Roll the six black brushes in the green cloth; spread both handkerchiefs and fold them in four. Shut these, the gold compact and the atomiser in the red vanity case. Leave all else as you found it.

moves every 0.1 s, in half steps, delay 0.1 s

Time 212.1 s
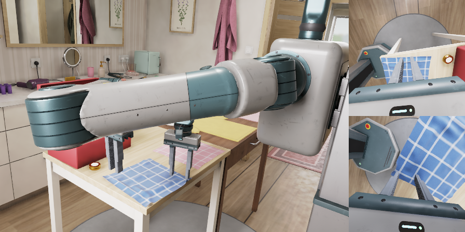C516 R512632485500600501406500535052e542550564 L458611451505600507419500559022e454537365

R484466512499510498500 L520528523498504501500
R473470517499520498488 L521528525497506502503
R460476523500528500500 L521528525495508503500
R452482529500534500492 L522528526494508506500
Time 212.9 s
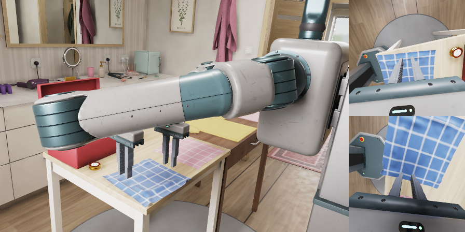C516 R501623492500600500419500559026e542545567 L465620458501600501424500564025e451543376

R478496514500516500500
R488500508
L502504503
hold
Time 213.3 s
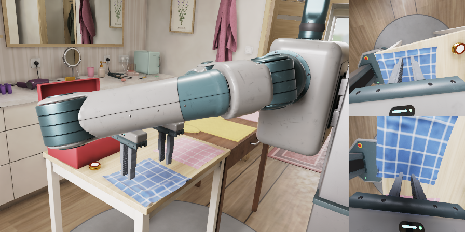C516 R497622494500600500425500566026e542544567 L466622460500600500425500567025e451544380

hold
hold
R499514503 L502514503500498500500
R499526503500498500497 L503528505
R498540504 L507544507500496500500
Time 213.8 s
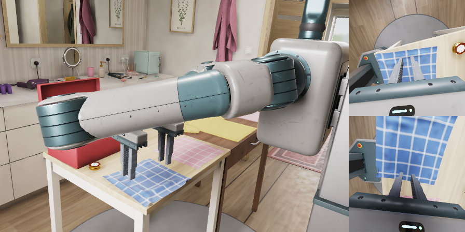C516 R497623494500600500425500566024e542544567 L467623460500600500425500566025e451545380

R498548504500496500500 L508552509500496500500
R497546507 L507548507
R498538504 L504538507
R499526503 L502528503
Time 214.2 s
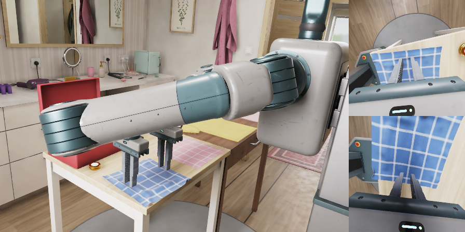C516 R497630494500600500424500565023e542548566 L468630461500600500424500565025e451549381

R499520503 L502520503
hold
R499508503
L499504503500500500497
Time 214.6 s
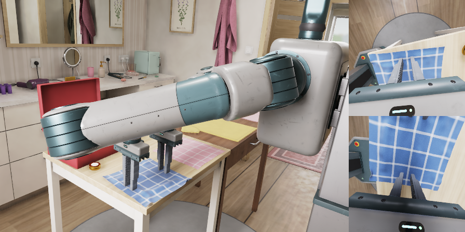C516 R497632494500600500424500565023e542550565 L468633461500600500424500565025e452551382

hold
hold
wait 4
R499506503 L499506503
R499508503
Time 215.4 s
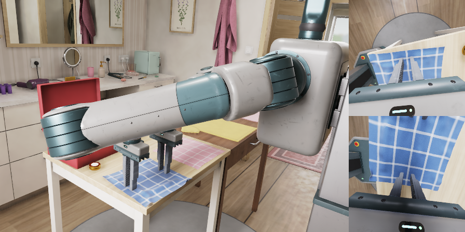C516 R497632494500600500424500565023e542550565 L468633461500600500424500565022e452551382

R499510503 L501508502
R499510503 L501510502
hold
R499510503500500500493 L499508503499500498496
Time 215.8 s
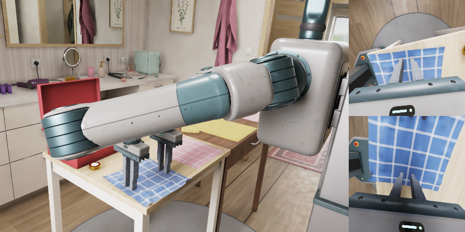C516 R497633494500600500424500565023e542551565 L468633461500600500424500565022e452551382

hold
hold
hold
R501508502500500500495 L498508501500500500495
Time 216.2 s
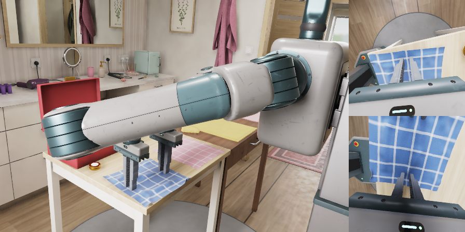C516 R497633494500600500424500565017e542551565 L468633461500600500424501565018e452551382

hold
R499508503500500500494 L498506501500500500493
R499508503500500500494 L499508503500500500493
L499508503500500500495
